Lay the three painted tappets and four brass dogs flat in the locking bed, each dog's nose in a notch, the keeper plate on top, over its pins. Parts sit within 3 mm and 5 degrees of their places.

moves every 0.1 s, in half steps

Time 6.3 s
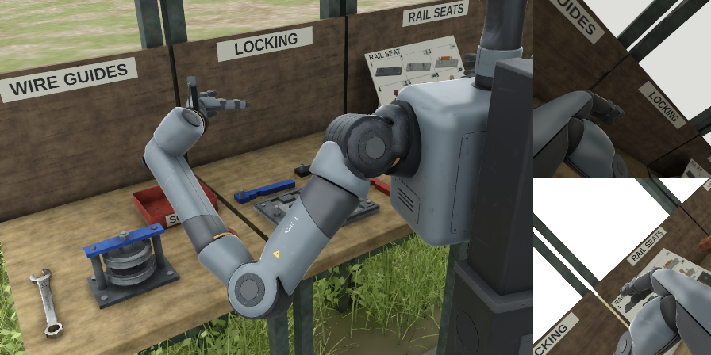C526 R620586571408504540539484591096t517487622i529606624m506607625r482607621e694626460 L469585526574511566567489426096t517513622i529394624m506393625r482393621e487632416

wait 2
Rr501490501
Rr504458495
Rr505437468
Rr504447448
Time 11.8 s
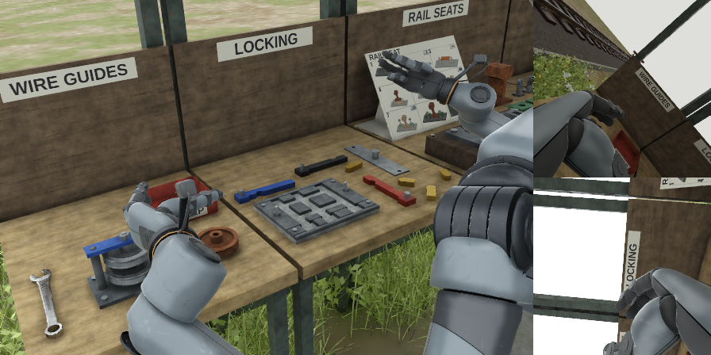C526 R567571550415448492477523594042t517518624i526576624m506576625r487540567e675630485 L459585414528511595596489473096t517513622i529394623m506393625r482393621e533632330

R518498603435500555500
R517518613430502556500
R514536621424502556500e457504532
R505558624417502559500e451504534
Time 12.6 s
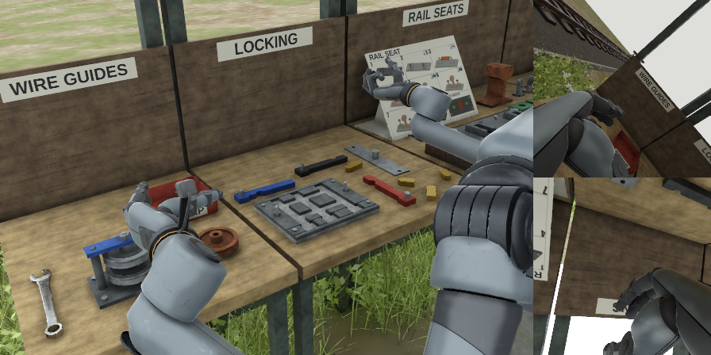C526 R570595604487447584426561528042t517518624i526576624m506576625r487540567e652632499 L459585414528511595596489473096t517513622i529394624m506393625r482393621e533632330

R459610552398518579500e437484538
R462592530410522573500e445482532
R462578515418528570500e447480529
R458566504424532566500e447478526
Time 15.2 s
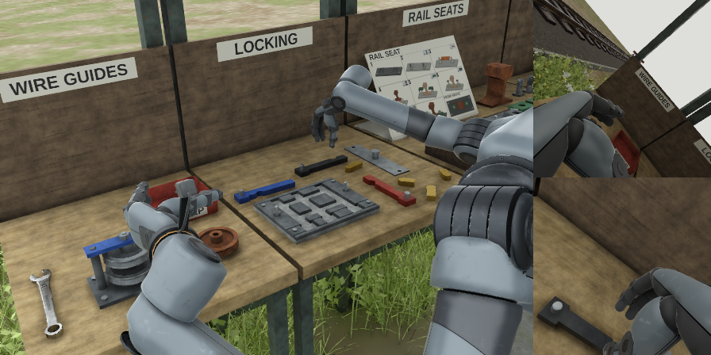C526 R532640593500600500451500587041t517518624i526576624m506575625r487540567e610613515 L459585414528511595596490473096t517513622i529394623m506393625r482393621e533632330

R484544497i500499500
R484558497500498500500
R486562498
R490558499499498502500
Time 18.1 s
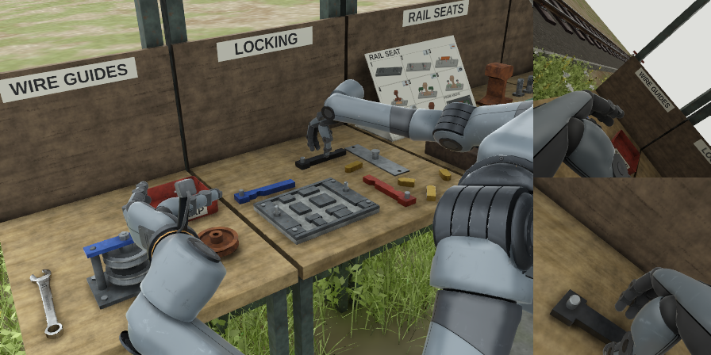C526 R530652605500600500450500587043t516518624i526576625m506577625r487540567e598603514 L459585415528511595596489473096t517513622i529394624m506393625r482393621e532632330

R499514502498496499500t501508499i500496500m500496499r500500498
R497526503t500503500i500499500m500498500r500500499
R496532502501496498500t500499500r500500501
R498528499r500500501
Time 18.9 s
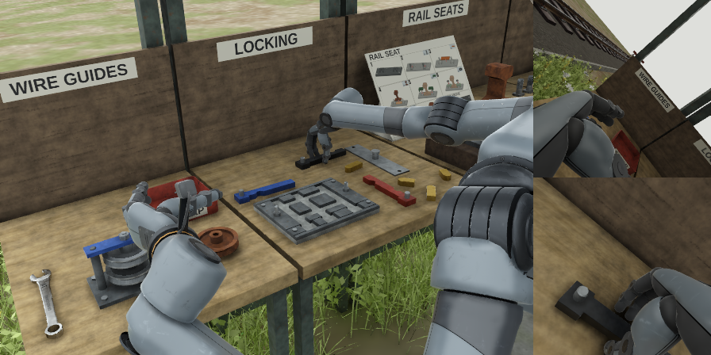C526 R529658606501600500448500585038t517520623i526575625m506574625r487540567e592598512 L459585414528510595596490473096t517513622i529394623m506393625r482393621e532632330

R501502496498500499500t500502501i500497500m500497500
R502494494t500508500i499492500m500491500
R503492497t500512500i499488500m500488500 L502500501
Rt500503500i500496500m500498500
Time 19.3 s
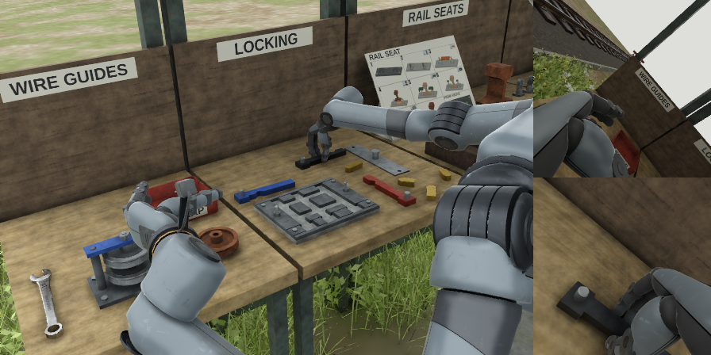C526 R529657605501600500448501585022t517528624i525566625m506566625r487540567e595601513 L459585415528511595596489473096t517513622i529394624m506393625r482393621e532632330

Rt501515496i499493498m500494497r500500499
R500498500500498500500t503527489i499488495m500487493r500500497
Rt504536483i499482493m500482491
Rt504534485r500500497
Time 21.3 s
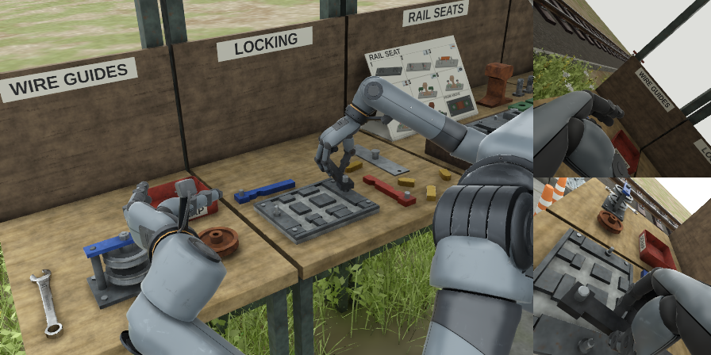C526 R535642546500600502405501467018t516531623i525565624m506565624r487542556e626623511 L459585415528511595596489473096t517513622i529394623m506393625r482393621e533632330

R505512426497450500500
R501524459497474500500
R500526482497488500500
R501518493
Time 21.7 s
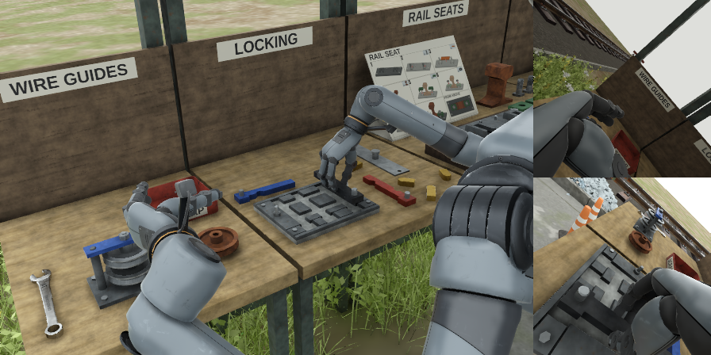C526 R535647538499600501413500450018t516531623i525565624m506565624r487542556e627625509 L459585415528511595596489473096t517513622i529394624m506393625r482393621e533632330

R501508498
hold
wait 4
R501494498
hold
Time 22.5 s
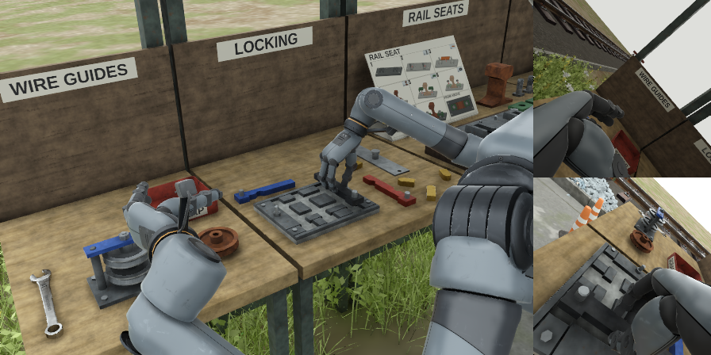C526 R535648538499600501413500450018t516531623i525565624m506565624r487542556e627626509 L459585415528511595596489473096t517513622i529394623m506393625r482393621e533632330

hold
hold
R503506497500498500500
R504516495499496502500
R503518497
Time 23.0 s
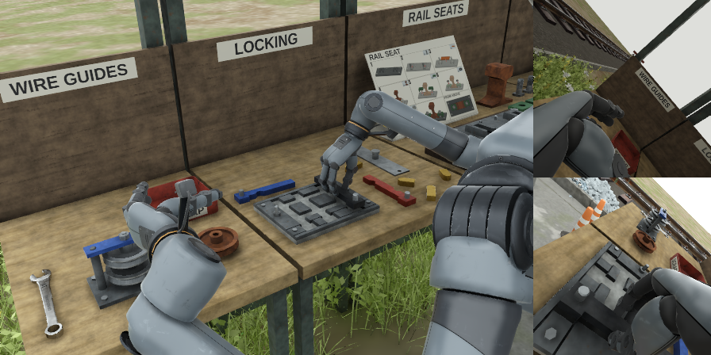C526 R535650537499600501414500449018t516531623i525565624m506565624r487542556e628626508 L459585415528511595596489473096t517513622i529394624m506393625r482393621e533632330

R501510498
R500504500
R500502500498500499500
R500500500497500497500
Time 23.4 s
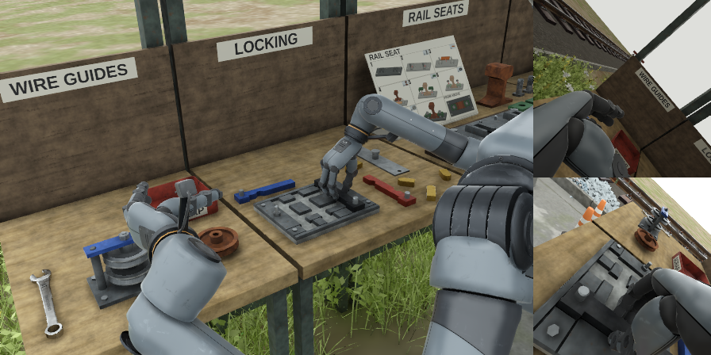C526 R535653537499600500414499449018t516531623i525565624m506565624r487542556e628627508 L459585415528511595596489473096t517513622i529394624m506393625r482393621e533632330

R500500500497500497500
hold
hold
hold
R501498498t503518494i499490497m500490496
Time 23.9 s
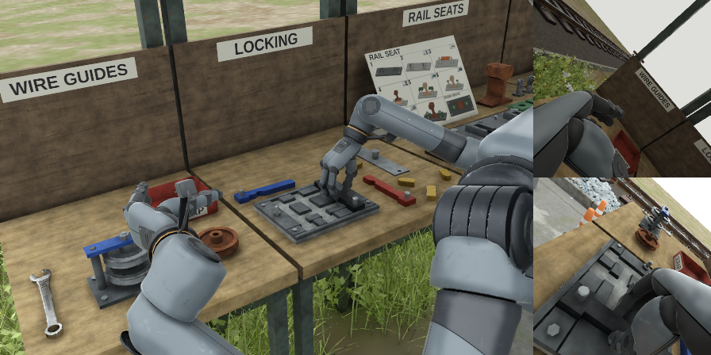C526 R535653537500600498414500449018t516531623i525565624m506565624r487542556e627627508 L459585415528511595596489473096t517513622i529394623m506393625r482393621e533632330

R501498498500498500500t499500500i500499500m500499500
Rt500499500i500501500m500501500
R500496500t500499500i500502500m500502500
R502488501t500499500i500502500m500502500
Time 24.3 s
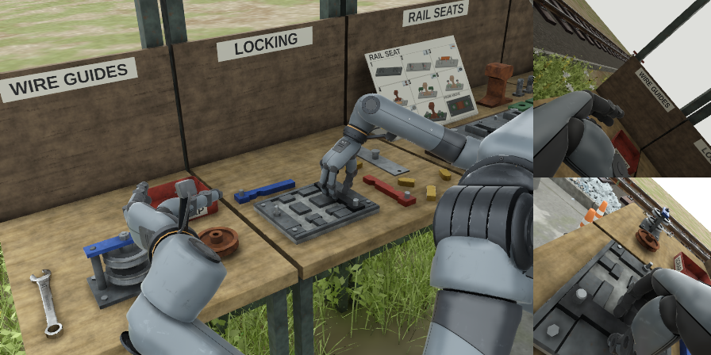C526 R535653537500600499415499448021t516529623i525567625m506567625r487542556e627626508 L459585414528511595596489473096t517513622i529394624m506393625r482393621e533632330

R503476500t500498500i500503500m500503500
R507454501t500490500i501508500m500508500r500499504
R515438504t501489500i501508500m500508500r500498506
R544452513500502500500r500499508
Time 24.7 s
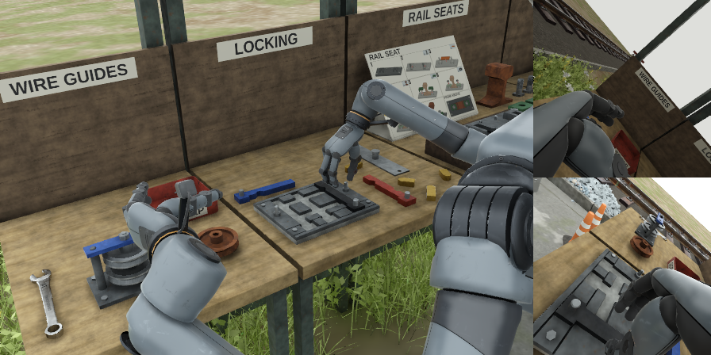C526 R538642538500600499415499448038t517520623i526575625m506575625r487540561e627624510 L459585414528511595596489473096t517513622i529394623m506393625r482393621e533632330

R573478522
R602494531500504500500r500500504
R618500536503504500500t500499501
R611506533
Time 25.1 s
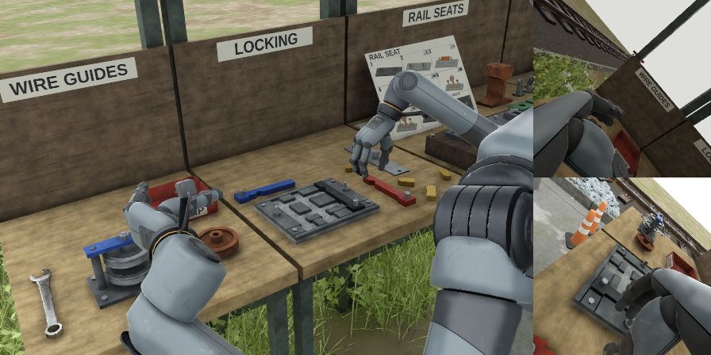C526 R560641545500600500413500450042t517517623i526576625m506576625r487540566e642625509 L459585415528511595596489473096t517513622i529394624m506393625r482393621e533632330

R590514526500502500500r500500501
R557534516
R526550509
R509546505500500497500
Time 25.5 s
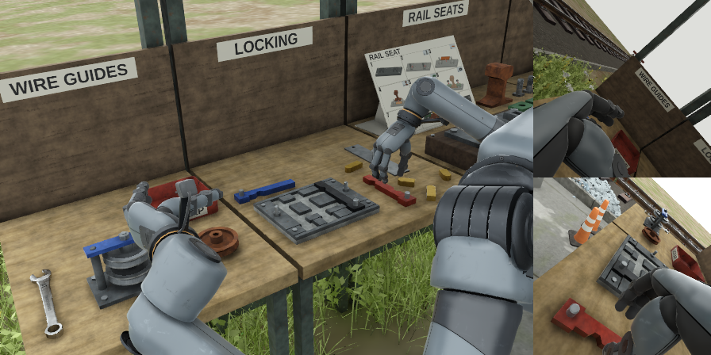C526 R571649548499600500413499451043t517517624i526576625m506576625r487540567e652626505 L459585415528511595596489473096t517513622i529394624m506393625r482393621e533632330

R502530501
R500514497
hold
R500500500
hold
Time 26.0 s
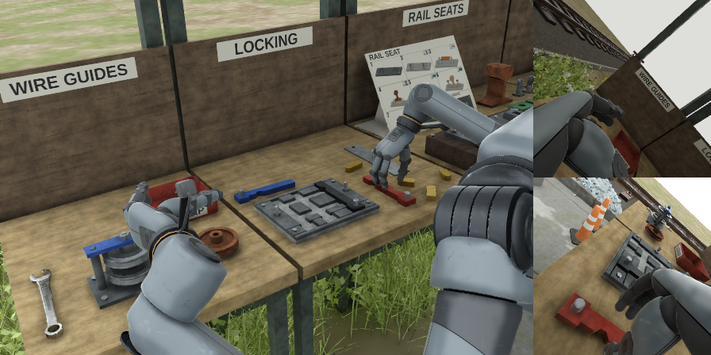C526 R571651548500600500413500451043t517517624i526576625m506576625r487540567e652627505 L459585414528511595596489473096t517513622i529394623m506393625r482393621e533632330

hold
hold
R498500506500498500500t500502500m500499500
R495502509498496499500t501512498i500495499m500495498r500500499
R496512507500496497500t500503500i500498500m500498500r500500501
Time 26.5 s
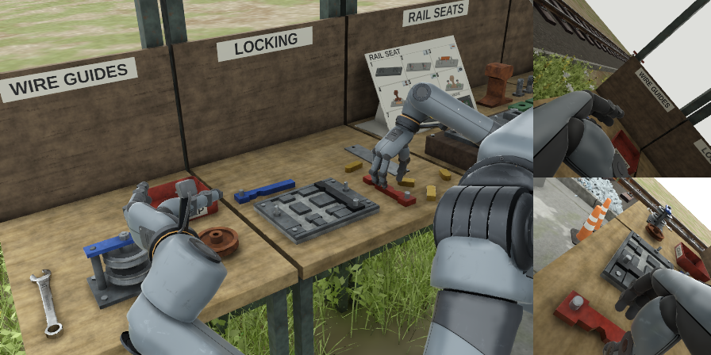C526 R570652549501600499413500450039t517520624i526575624m506575624r487540567e651627506 L459585414528511595596489473096t517513622i529394624m506393625r482393621e533632330

R497522503t500509498i500495499m500495499r500500499
R500526500t501519495i499490498m500490498r500500497
R501522498t500497500i500500501m500500501r500499500
R500514500i500503501m500503501r500500501
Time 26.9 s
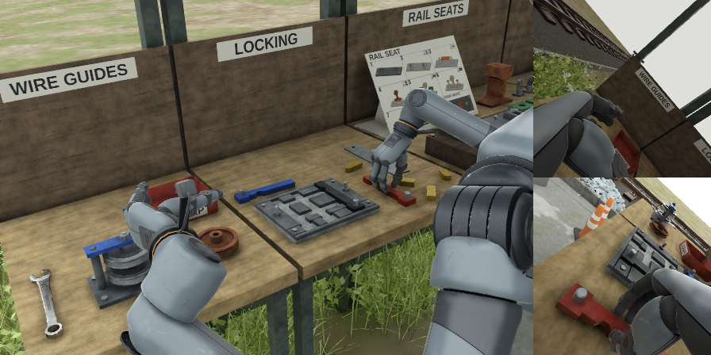C526 R570656549502600500414501449018t517533621i525568623m506567623r487540565e650627505 L459585414528511595596489473096t517513622i529394623m506393625r482393621e533632330

Rt499486503m500506502
R500502500t499494501
hold
Rt500505500i500497500m500497500
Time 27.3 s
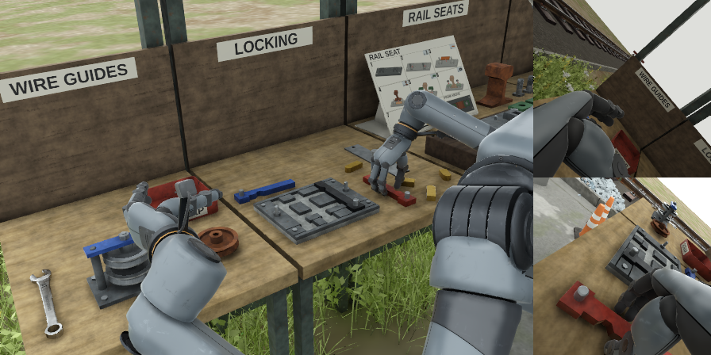C526 R570657549501600500414501449036t517520624i526573625m506573625r487540567e650628505 L459585415528511595596489473096t517513622i529394623m506393625r482393621e533632330

Rt500511500i499492500m500491500
Rt500504500i500496500m500496500
R499500502500498500500t501511498i500495499m500494498r500500499
Rt502522493i499490497m500489495r500500497
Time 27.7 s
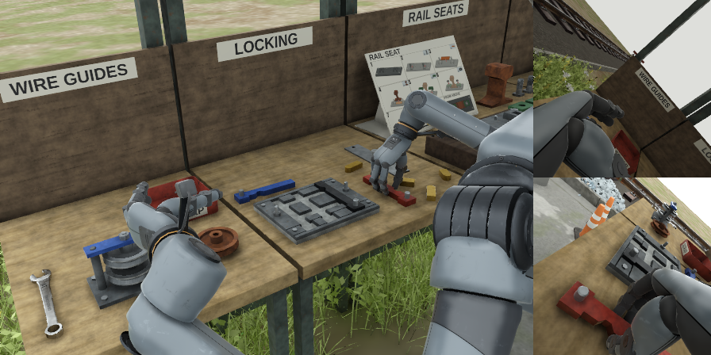C526 R570657549501600500414501449024t517527624i525567625m506568625r487540567e650627505 L459585414528511595596489473096t517513622i529394623m506393625r482393621e533632330

Rt504534485i499483494m500483492
R500498500t504534484i499482494m500483492r500500497
Rt505534484i498481494m500482492r500500497
R498496499r500500497
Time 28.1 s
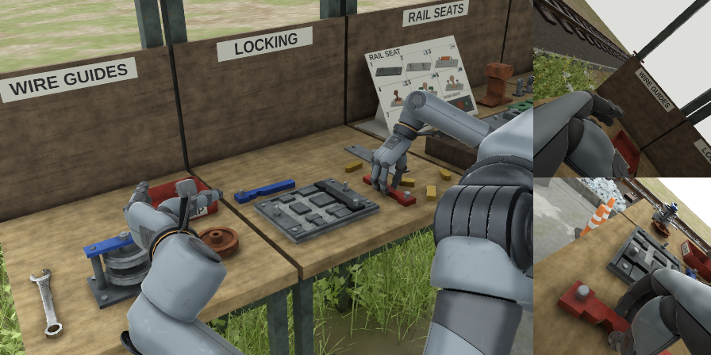C526 R570657549501600500414501448018t516532623i525566624m506566624r487540563e650627505 L459585415528511595596489473096t517513622i529394623m506393625r482393621e533632330

R498488499r500500497
R498476499500502500500r500500497
R498448499
R495428496r500501498
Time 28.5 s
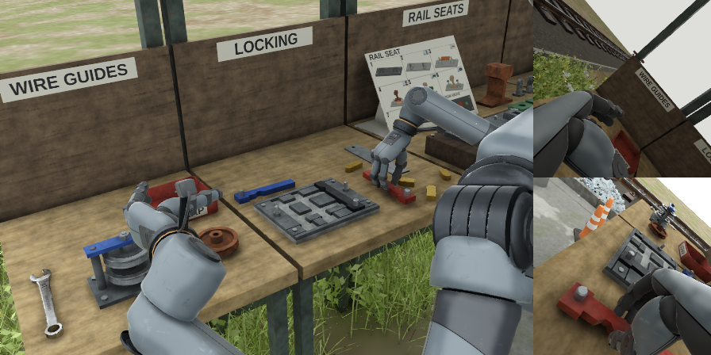C526 R570654549502600499414501449018t517532623i525566625m506566624r487540559e650626506 L459585415528511595596489473096t517513622i529394623m506393625r482393621e533632330

R476430488
R453448479
R425472466r500501499
R402490458500500503500
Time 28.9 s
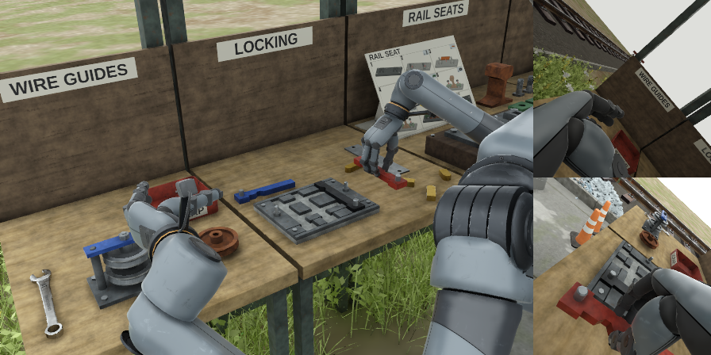C526 R560642545502600500414501449018t516532623i525566625m506566624r487542558e644624510 L459585415528511595596489473096t517513622i529394624m506393625r482393621e533632330

R391496453500498503500
R388496450
R386494449e419500497
R392496451502500504500
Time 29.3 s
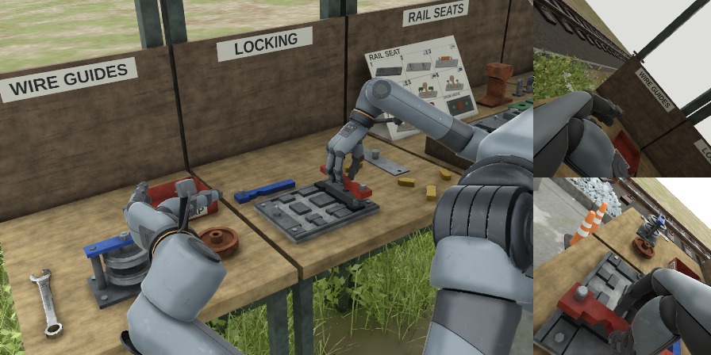C526 R536642535501600500414501448018t517532623i525566625m506566624r487542557e628624510 L459585415528511595596489473096t517513622i529394623m506393625r482393621e533632330

R405498457
R426504467
R454518480
R478530489
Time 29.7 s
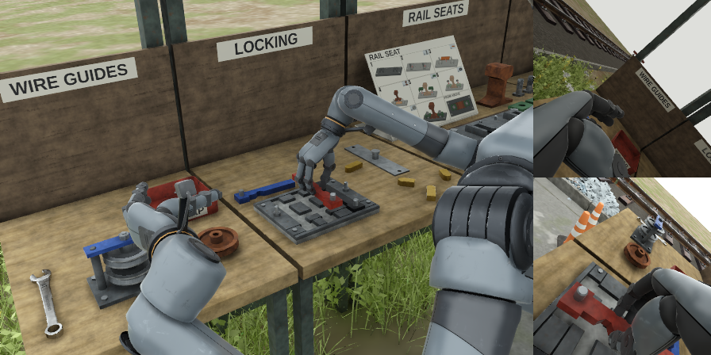C526 R519644528500600501414500448018t517532623i525566625m506566624r487542557e616623509 L459585414528511595596489473096t517513622i529394623m506393625r482393621e533632330

R493528496
R500518500
hold
hold
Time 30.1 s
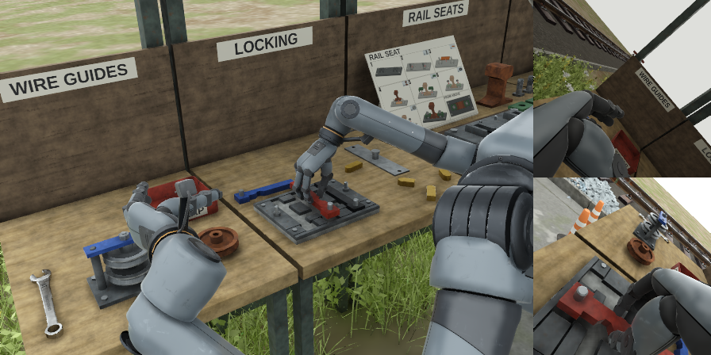C526 R519649527500600501414500448018t517532623i525566625m506566624r487542557e616624508 L459585415528511595596489473096t517513622i529394623m506393625r482393621e533632330

hold
hold
R500504500497498497500
R500510500494498498500
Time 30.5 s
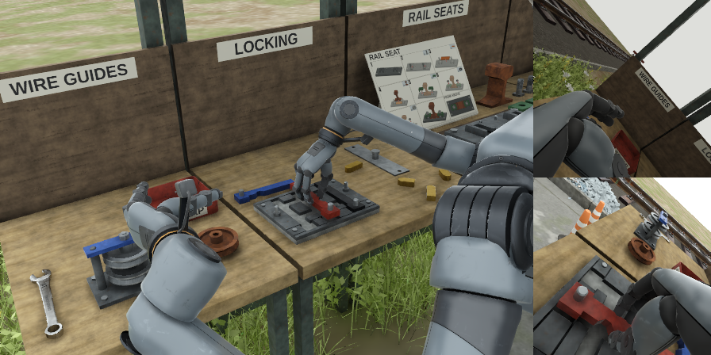C526 R519650527501600499415500448018t517532623i525566625m506566624r487542557e616624508 L459585415528511595596489473096t517513622i529394624m506393625r482393621e533632330

R500510500496498499500
R500506500498500499500
R500504500
R500502500498500499500
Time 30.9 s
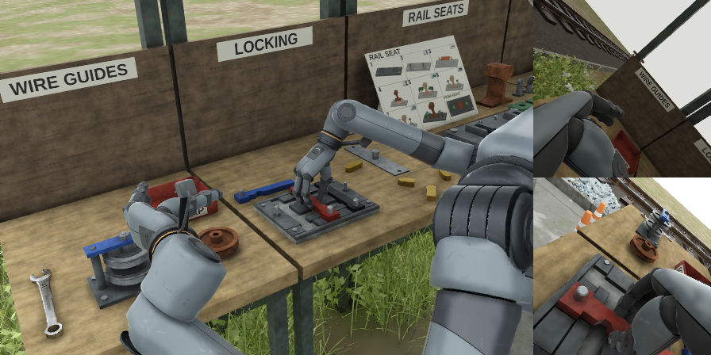C526 R519652528501600498415500448018t517532623i525566625m506566624r487542557e615624508 L459585415528511595596489473096t517513622i529394624m506393625r482393621e533632330

R500500500
R500500500497500497500
hold
hold
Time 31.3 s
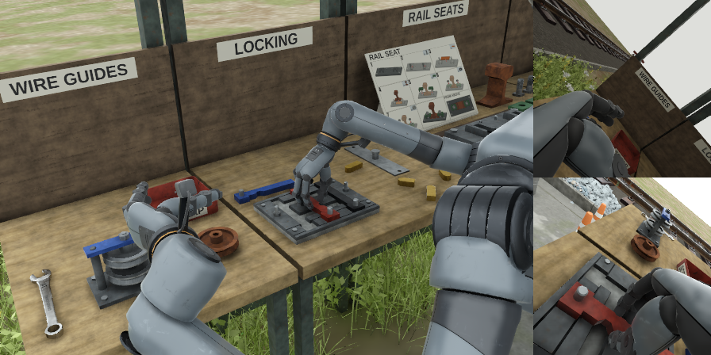C526 R519653528503600496415500448018t517532623i525566625m506566624r487542557e614624508 L459585415528511595596489473096t517513622i529394623m506393625r482393621e533632330

hold
R501498498t502518494i499490497m500491497
Rt500499500i500499500m500499500
R501498498500498500500i500501500m500501500
R500496500t500499500i500502500m500502500
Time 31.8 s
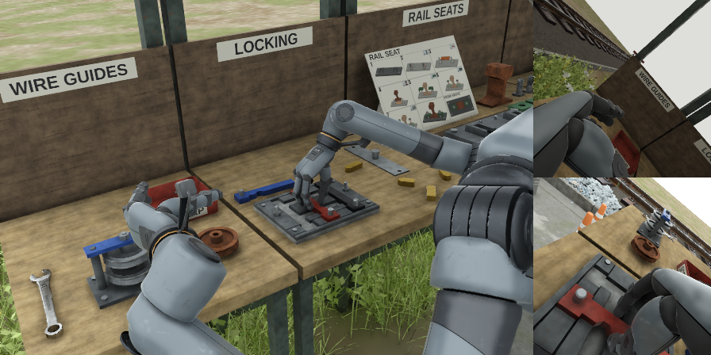C526 R519653527503600496415500447021t516529623i525567625m506567624r487542557e614624508 L459585415528511595596489473096t517513622i529394623m506393625r482393621e533632330

R502488501t500499500i500503500m500503500
R502474501t500498500i500503500m500503500
R499454502500504500500t500490500i501508500m500508500r500499503
R492440506500512500500t500489500m500508500r500499505
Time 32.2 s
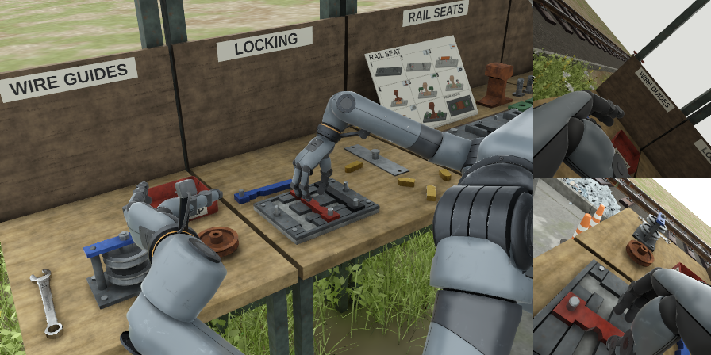C526 R518646528502600496414500449032t516524623i526572625m506572624r487542559e613622509 L459585415528511595596489473096t517513622i529394624m506393625r482393621e533632330

R477454518500532500500m500505500r500499505
R460474532502556501500r500499506
R446492543502578501500r500499505
R435498553502590501500
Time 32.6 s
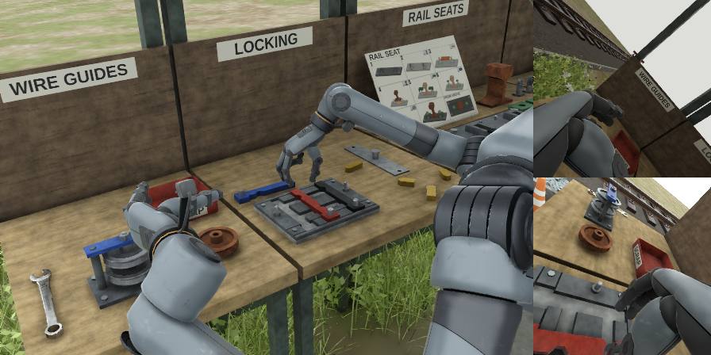C526 R509641536501600496400501492042t516518623i526576625m506576624r487540566e610621509 L459585415528511595596489473096t517513622i529394623m506393625r482393621e533632330

R430500556502596501500
R427500556503600500500
R427502556504600498500
R428502555506596499500
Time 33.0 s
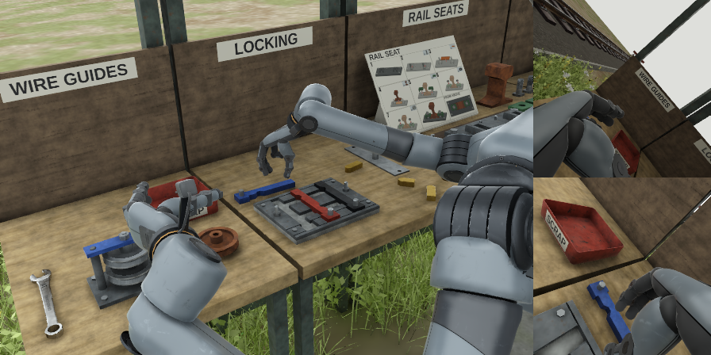C526 R494641548500600497421502561042t516518623i526576625m506576624r487540566e597617504 L459585415528511595596489473096t517513622i529394624m506393625r482393621e533632330

R436508545504586498500e409438471
R448514537503570500500e418428473
R470532527504546501500e442452475
R487548515503522500500
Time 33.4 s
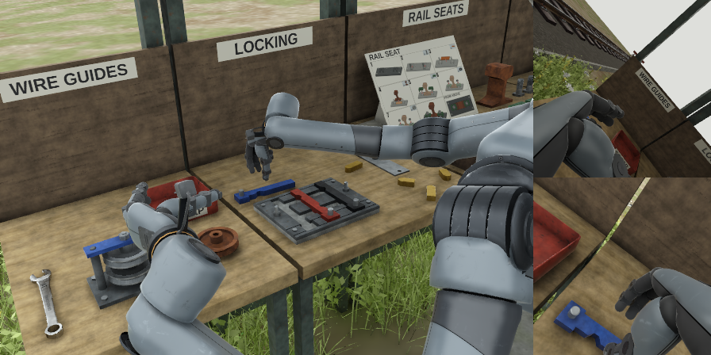C526 R484646555500600499454501589042t516518623i526576625m506576624r487540566e580604498 L459585414528511595596489473096t517513622i529394623m506393625r482393621e533631330

R498546506503508500500
R500530503
R500516500
R500506500500500500500
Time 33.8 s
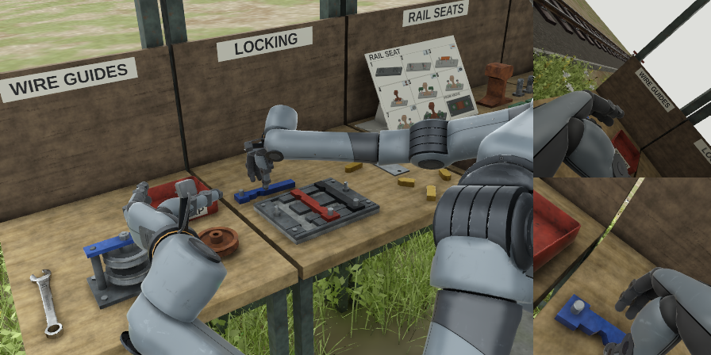C526 R484651556500600500456500590042t516518623i526576625m506576624r487540566e578604496 L459585415528511595596489473096t517513622i529394624m506393625r482393621e533632330

hold
hold
hold
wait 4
R503512500500498500500
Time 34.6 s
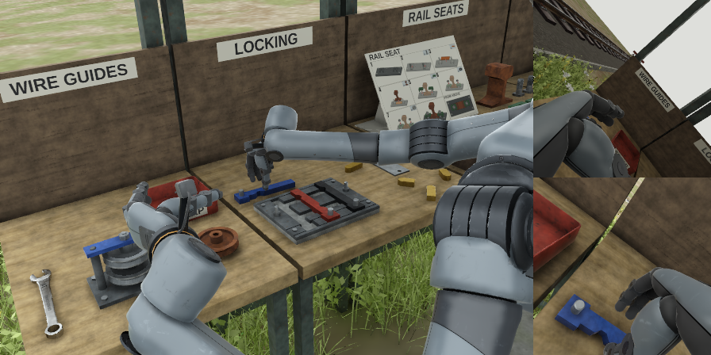C526 R484651556500600500456500590042t516518623i526576625m506576624r487540566e578604496 L459585414528511595596489473096t517513622i529394624m506393625r482393621e533632330

R506522499500496497500t501510499i500495499m500496499r500500499
R504528501500496497500t501502500i500498500m500498500r500500501
R500524500t501508500i500496500m500496500r500501500
R500514500t502519496i499490499m500490498r500501498
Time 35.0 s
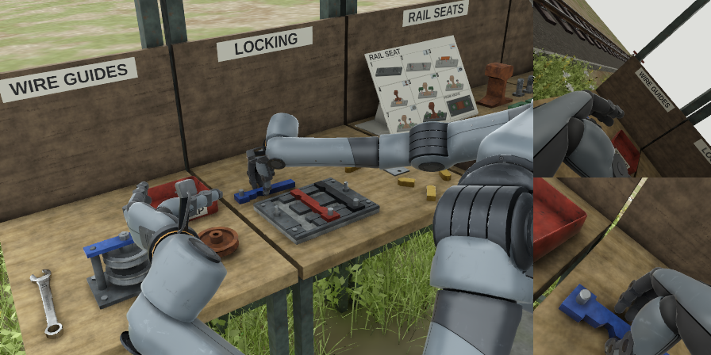C526 R485657556501600500454501589034t517522623i526573624m506573624r487540567e578605495 L459585415528511595596489473096t517513622i529394623m506393625r482393621e533632330

R500504500t500502500i500498500m500499500r500500499
Rt499494501i500502500m500502501r500499501
Rt499489502i500505501m500505502
Rt500498501i500498500m500498501r500500501
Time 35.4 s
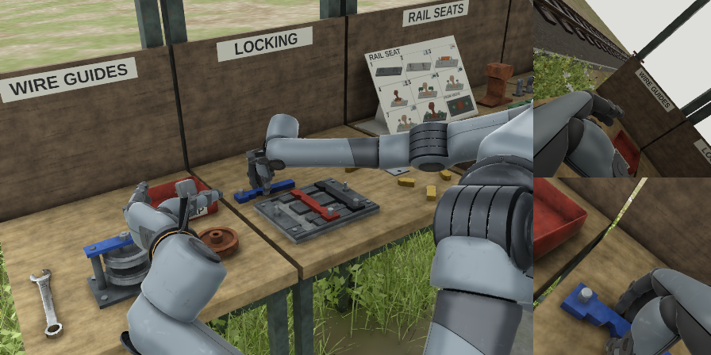C526 R485657556501600500454501589034t517522624i526572625m506572625r487540567e578605495 L459585414528511595596489473096t517513622i529394624m506393625r482393621e533632330

Rt500505500i499491500m500491500
R499500502i499489500m500489500
Rt500505500i500495500m500494500
Rt500501500i500502499m500501499
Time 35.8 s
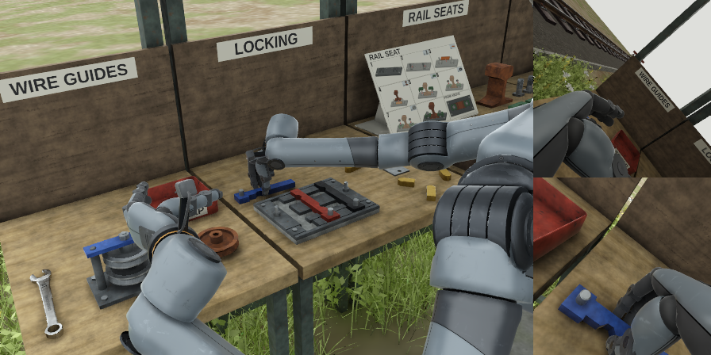C526 R485657556501600500454500589021t517526624i525564625m506564625r487540567e577605495 L459585415528511595596489473096t517513622i529394623m506393625r482393621e533632330

Rt501514497i499493498m500494497r500500499
R500500500t503528490i499485495m500486494r500500497
Rt505537483i498479493m500480491
R500496500r500500497
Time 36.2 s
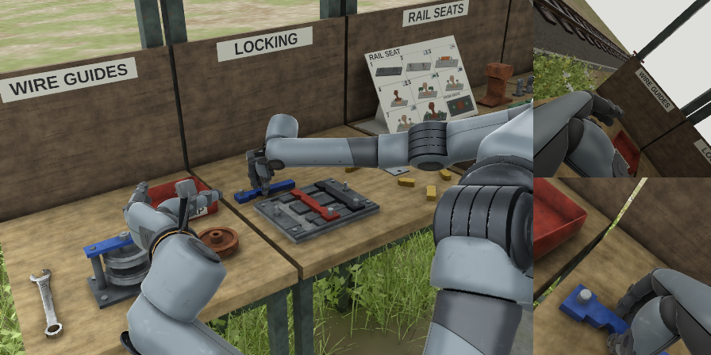C526 R485657556501600500454501589018t516529623i525563624m506563624r487540564e577605494 L459585414528511595596489473096t517513622i529394623m506393625r482393621e533632330

R500486500t505537483i498480492m500481491r500500497
R500472500r500500497
R501442498t505534485i498480493r500500497
R505420494500492500500t505532486i498482493m500483492r500500497
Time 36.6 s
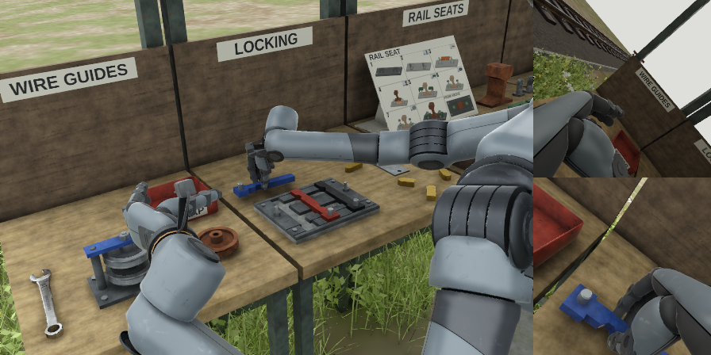C526 R485650556501600500453501589018t516529623i525563625m506563625r487540560e578605496 L459586415528511595596489473096t517513622i529394624m506393625r482393621e533632330

R514426477502472501500t504529488i499483494m500484493
R523452460503452500500t504526490i499485495m500486494r500501498
R537478443501430498500t503524491r500501498
R543490429501412498500t503523492i499486496m500487495e584550531
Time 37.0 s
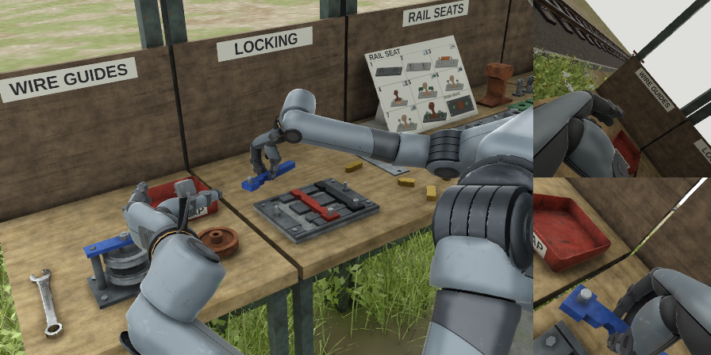C526 R489642548501600501427500568018t517529623i525564625m506563625r487541558e590613502 L459585415528511595596489473096t517513622i529394623m506393625r482393621e533632330

R546496424504404498500t503522493i499487496m500488495r500501499
R545496421504402498500
R545496421501402498500t503521493i499488496m500489495r500501499
R544496422500404500500r500501499
